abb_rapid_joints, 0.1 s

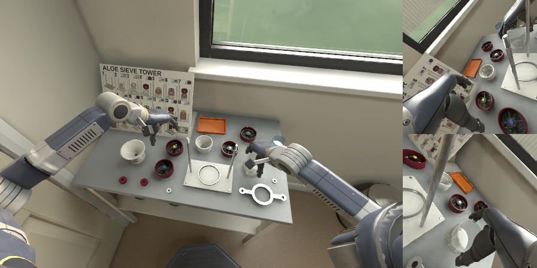R joints 86 50 -110 111 27 -57 34, 436 -244 64, 0 0 -100, 100 9 0, 92, tips 15 -7 124, 24 100 126, 6 101 125, -10 40 66, -22 39 60. L joints 43 65 -82 88 70 -59 -8, 536 94 153, 0 -1 -100, -64 77 0, 92, tips 15 7 124, 24 -100 125, 6 -100 125, -10 -41 66, -21 -39 59. Torso joints 609. Base. Head -5 52. Camera 109 -7 684, 62 -6 -79, -9 -100 0
T_ROB_R: MoveAbsJ [85.8,50.2,-110.1,111.2,26.7,-57.0,34.0], vmax, fine, tool0;
T_ROB_R: g_MoveTo 92.1;
T_ROB_R: Set_thumb [15.0,-6.6,124.3];
T_ROB_R: Set_index [23.8,100.2,125.7];
T_ROB_R: Set_middle [6.2,100.8,125.2];
T_ROB_R: Set_ring [-9.8,40.4,66.1];
T_ROB_R: Set_little [-21.5,38.9,60.0];
T_ROB_L: MoveAbsJ [42.5,64.5,-82.1,88.4,69.6,-59.4,-8.4], vmax, fine, tool0;
T_ROB_L: g_MoveTo 92.4;
T_ROB_L: Set_thumb [15.3,7.1,124.3];
T_ROB_L: Set_index [24.1,-100.4,125.1];
T_ROB_L: Set_middle [6.4,-100.3,125.0];
T_ROB_L: Set_ring [-10.3,-40.5,66.2];
T_ROB_L: Set_little [-21.3,-39.4,59.2];
Set_torso [609.4];
Set_base [0.0,0.0,0.0];
Set_head [-5.1,51.6];

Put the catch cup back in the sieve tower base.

T_ROB_R: MoveAbsJ [85.8,50.2,-110.1,111.3,26.7,-57.1,34.0], vmax, fine, tool0;
T_ROB_R: g_MoveTo 92.2;
T_ROB_R: Set_index [23.8,100.8,125.6];
T_ROB_R: Set_middle [6.3,101.2,125.3];
T_ROB_R: Set_ring [-9.8,40.4,66.2];
T_ROB_R: Set_little [-21.3,38.8,60.1];
T_ROB_L: g_MoveTo 92.2;
T_ROB_L: Set_thumb [15.4,7.0,124.3];
T_ROB_L: Set_index [24.0,-101.0,125.1];
T_ROB_L: Set_middle [6.4,-100.5,125.0];
T_ROB_L: Set_ring [-10.3,-40.6,66.4];
T_ROB_L: Set_little [-21.5,-39.4,58.5];
Set_base [-0.1,0.1,0.0];
